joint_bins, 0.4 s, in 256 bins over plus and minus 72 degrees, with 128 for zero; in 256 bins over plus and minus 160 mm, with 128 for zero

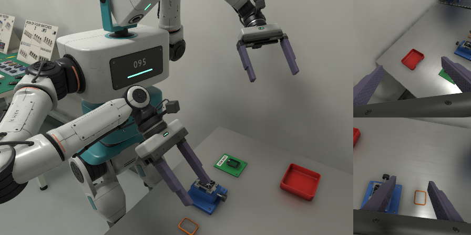R joints 79 44 -81 136 -139 91 81, 480 -121 101, 70 9 -71, 12 -99 0, 71. L joints 169 -16 138 126 -100 -68 59, 458 272 279, 66 -41 -63, -59 -80 -11, 128. Torso joints 315. Base. Camera 726 -462 556, -58 63 -52, 73 68 1

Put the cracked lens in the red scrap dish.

130 103 123 123 124 143 142 171 128 128 128 128 128 128 128 255 128 128 128 128
